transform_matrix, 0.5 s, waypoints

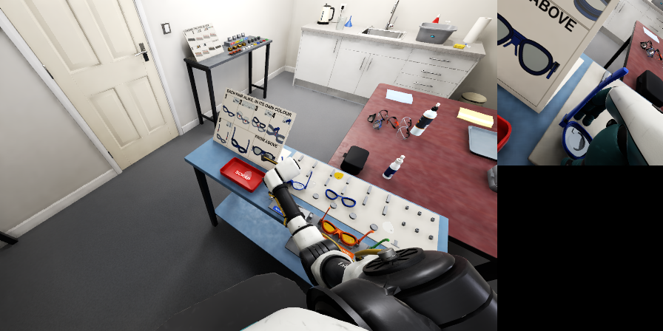R 519 -404 29, 14 5 -99, 59 -80 4, 51, tips 15 14 125, 24 80 125, 6 80 125, -10 41 66, -22 39 59. Base. Head -23 47. Camera 65 -35 714, 63 -26 -73, -39 -92 0
matrix: 0.794 0.592 0.136 0.519 0.592 -0.805 0.045 -0.404 0.136 0.044 -0.990 0.029; gripper: 0.051; thumb: 0.015 0.014 0.125; index: 0.024 0.080 0.125; middle: 0.006 0.080 0.125; ring: -0.010 0.041 0.066; little: -0.022 0.039 0.059
base: 0.000 0.000 0.000
head: -0.400 0.822

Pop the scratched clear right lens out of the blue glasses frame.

matrix: 0.794 0.592 0.135 0.519 0.592 -0.805 0.045 -0.404 0.136 0.044 -0.990 0.052; thumb: 0.015 0.013 0.125; middle: 0.006 0.081 0.125; ring: -0.010 0.041 0.067; little: -0.022 0.040 0.059
